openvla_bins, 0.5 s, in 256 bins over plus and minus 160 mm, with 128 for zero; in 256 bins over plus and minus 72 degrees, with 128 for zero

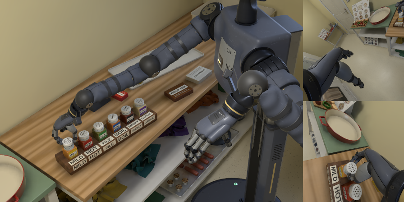R -347 162 1646, 7 79 61, -100 6 3, 37, tips 16 19 124, 24 71 126, 7 71 125, -10 43 56, -22 42 51. L 155 129 1087, 6 79 61, 96 -22 18, 96, tips 15 12 123, 21 -106 124, 4 -106 125, -13 -107 122, -28 -104 102. Base. Camera 1238, -6 -79 -61

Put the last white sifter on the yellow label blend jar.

128 136 137 128 128 128 59 128 128 128 128 128 128 128 128 128 128 128 128 128 128 128 128 128 128 128 128 128 255 128 128 128 128 128 128 128 128 128 128 128 128 128 128 128 128 128 128
